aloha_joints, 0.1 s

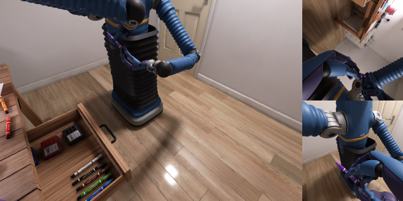R joints -38 119 47 133 152 -89 -51, 331 -298 315, -56 -38 -74, -52 85 -4, 0, tips 17 36 144, 15 55 142, 6 36 73, -9 36 57. L joints 55 9 -69 102 -40 71 -81, 366 -277 267, -66 -30 70, 56 43 71, 7, tips 14 -28 144, 23 -51 143, 6 -49 142, -10 -45 138. Torso joints 232. Camera 1013 -649 583, -55 48 -68, 66 76 0
[0.956, 0.152, -1.204, 1.773, -0.700, 1.237, -1.420, 0.06, 0.014, -0.028, 0.144, 0.023, -0.051, 0.143, 0.006, -0.049, 0.142, -0.010, -0.045, 0.138, -0.672, 2.080, 0.816, 2.316, 2.657, -1.559, -0.894, 0.00, 0.017, 0.036, 0.144, 0.015, 0.055, 0.142, 0.006, 0.036, 0.073, -0.009, 0.036, 0.057, 0.232]

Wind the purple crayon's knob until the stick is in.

[1.075, 0.092, -1.305, 1.652, -0.514, 1.478, -1.164, 0.00, 0.015, -0.032, 0.144, 0.022, -0.048, 0.142, 0.006, -0.049, 0.141, -0.010, -0.045, 0.138, -0.671, 2.079, 0.816, 2.316, 2.656, -1.560, -0.895, 0.00, 0.016, 0.049, 0.143, 0.017, 0.043, 0.137, 0.007, 0.036, 0.071, -0.009, 0.035, 0.057, 0.231]
